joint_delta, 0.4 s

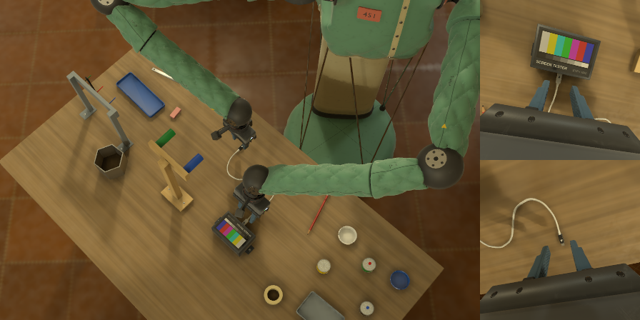R joints 102 84 -146 139 54 -62 105, 382 -415 64, 1 0 -100, -67 -75 0, 40. L joints 84 -8 -113 85 -110 60 -116, 640 -372 71, 21 -16 -97, -62 -78 0, 41. Torso joints 795. Camera 1173 -274 1787, -39 -7 -92, -8 100 -4

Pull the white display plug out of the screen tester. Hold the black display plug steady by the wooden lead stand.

R437481534484482517506490 L483496493479498488488489 T504
